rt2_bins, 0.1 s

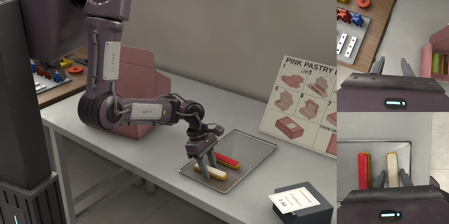R 263 -417 20, -6 -34 -94, -99 14 1, 41. L 418 315 164, 49 1 -87, 1 -100 0, 46. Base. Camera -761 -818 836, 77 41 -48, 46 -89 -2

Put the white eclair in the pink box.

0 128 128 128 128 128 128 168 128 128 128 128 128 128 148 128 128 128
